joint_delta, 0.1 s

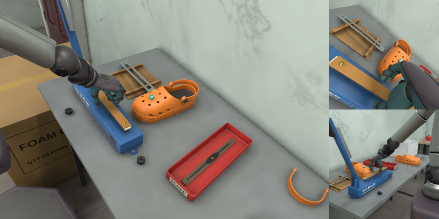R joints 45 9 26 125 21 10 -33, 462 -108 891, 1 -2 -100, 99 -11 1, 46, tips 15 16 124, 24 77 126, 7 77 126, -10 40 63, -22 38 59. Torso joints 576. Camera 144 -644 1468, 54 47 -70, 73 -68 9

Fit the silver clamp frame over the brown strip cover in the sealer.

R485490487491487517520499t500500500i500501500m500500500r500500502l501500500
